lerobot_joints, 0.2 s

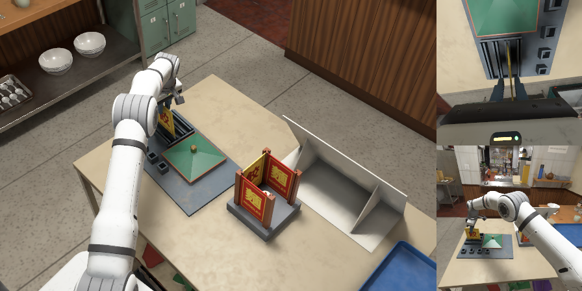R joints -31 61 55 10 56 -52, 687 412 137, 5 20 -98, -98 22 0, 22. Torso joints 557. Base. Camera -85 -384 1207, 53 38 -76, 59 -81 1
{"j1.pos": -30.7, "j2.pos": 61.2, "j3.pos": 55.1, "j4.pos": 10.4, "j5.pos": 55.9, "j6.pos": -51.9, "grip.pos": 20, "t1.pos": 556.7, "forward.pos": 0.0, "left.pos": 0.0, "turn_left.pos": 0.0}

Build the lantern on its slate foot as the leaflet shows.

{"j1.pos": -30.7, "j2.pos": 61.2, "j3.pos": 55.0, "j4.pos": 10.4, "j5.pos": 55.9, "j6.pos": -51.8, "grip.pos": 20, "t1.pos": 556.7, "forward.pos": -0.2, "left.pos": 0.0, "turn_left.pos": 0.0}
